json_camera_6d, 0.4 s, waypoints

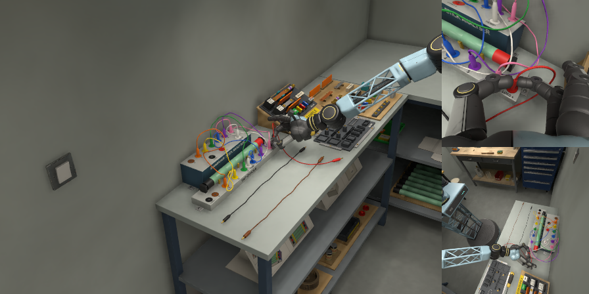R 218 -37 2020, -82 30 49, 19 -67 72, 4, tips 0 -16 156, 30 100 174, 0 11 157, -30 100 174. Base. Camera 1099, -7 -85 -52
{"arm": {"position": [0.218, -0.037, 2.020], "rotation": [-0.545, -0.680, -0.492, 0.187, -0.670, 0.719], "gripper": 0.004, "thumb": [0.000, -0.016, 0.156], "index": [0.030, 0.100, 0.174], "middle": [0.000, 0.011, 0.157], "ring": [-0.030, 0.100, 0.174]}, "base": [0.000, 0.000, 0.000]}

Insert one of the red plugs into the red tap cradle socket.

{"arm": {"position": [0.217, -0.039, 2.019], "rotation": [-0.546, -0.679, -0.491, 0.186, -0.670, 0.718], "gripper": 0.000, "thumb": [0.000, 0.000, 0.147], "index": [0.030, 0.096, 0.176], "middle": [0.000, -0.015, 0.142], "ring": [-0.030, 0.096, 0.176]}, "base": [0.000, 0.000, 0.000]}
